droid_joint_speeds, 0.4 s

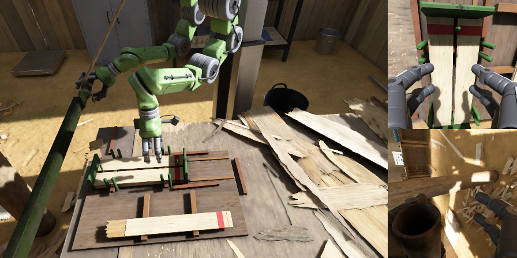R joints -30 -14 39 78 133 60 18, 611 -14 817, 87 4 -50, -50 -2 -87, 72, tips 18 -46 147, 18 42 146, -18 42 146, -18 -46 146. L joints 37 -25 81 57 124 136 -13, 386 454 829, 4 14 -99, 23 96 15, 56, tips 18 36 147, 18 -36 146, -18 -36 146, -18 36 146. Torso joints 614. Base. Camera 413 994 1438, -21 -69 -69, -95 30 0

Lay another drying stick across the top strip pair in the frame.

[0.00, -0.01, 0.01, -0.03, 0.00, -0.02, 0.02, 0.44, 0.000, 0.000, 0.000, 0.000, -0.003, 0.000, 0.000, -0.003, 0.000, 0.000, 0.003, 0.000, 0.53, -0.51, 0.20, 0.34, -0.12, 0.35, -0.73, 0.56, 0.000, 0.000, 0.000, 0.000, 0.000, 0.000, 0.000, 0.000, 0.000, 0.000, 0.000, 0.000, 0.006, 0.000, 0.000, 0.000]
